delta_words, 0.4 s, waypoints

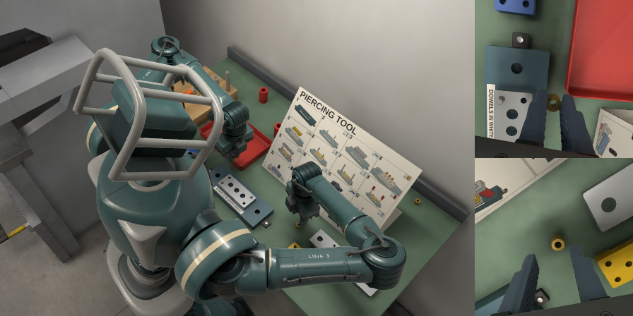R 155 1103 612, 0 100 0, 38 0 -92, 35. L -38 1059 805, -6 99 10, 82 -1 58, 15. Base. Camera 1160, -2 80 60, 100 2 0

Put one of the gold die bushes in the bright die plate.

R right 0 L left 11 down 19 near 63 tipnear 1 ccw 7 tipright 1 close 15 B499500500
